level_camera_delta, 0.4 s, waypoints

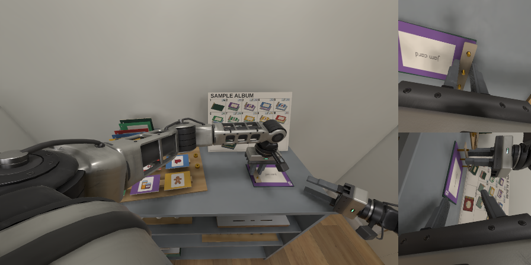R 399 441 266, -68 22 70, -31 -95 0, 62. L 234 463 341, 0 100 0, -100 0 -2, 22. Base. Camera 504, 0 60 80, 100 0 0

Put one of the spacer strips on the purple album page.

R500500500500500500500 L500502500500500500496 B500500500
